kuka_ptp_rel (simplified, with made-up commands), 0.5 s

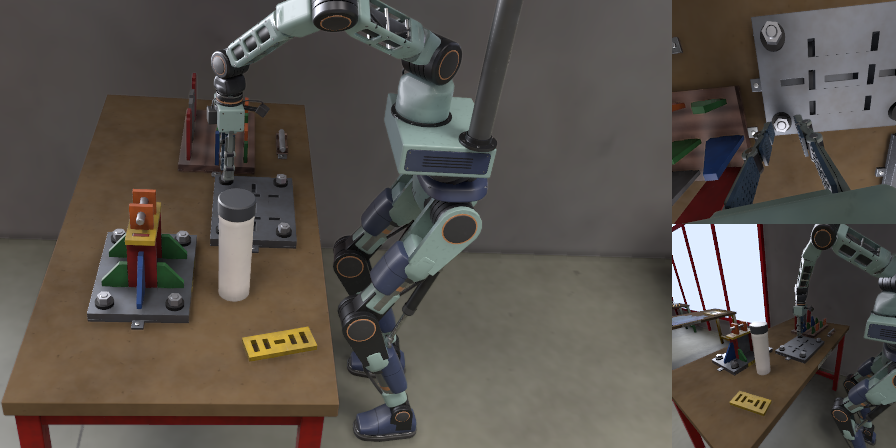R joints -40 58 -53 109 64 49 121, 496 0 813, 0 0 -100, -18 98 0, 37. Torso joints 363. Base. Camera 457 1716 1839, -12 -82 -56, -99 8 10

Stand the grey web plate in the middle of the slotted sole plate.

PTP_REL {A1 3.12, A2 -6.72, A3 -7.35, A4 -4.87, A5 -10.49, A6 9.03, A7 -6.28}
GRIP(26.7)
SET_torso({t1 -1.2})
